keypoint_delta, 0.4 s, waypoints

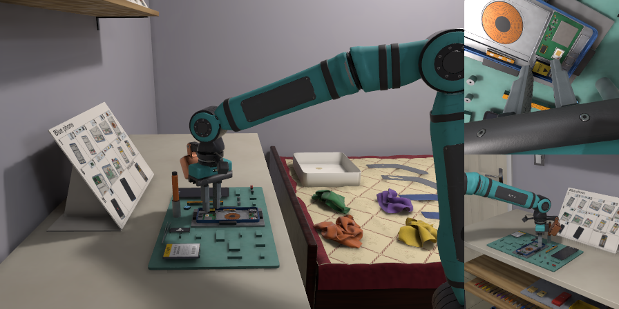R -60 438 995, -1 100 0, -79 0 -61, 23. Base. Camera 1274, 0 29 96, 100 1 0

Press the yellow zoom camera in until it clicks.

R499500500497499497504499502 B500499500
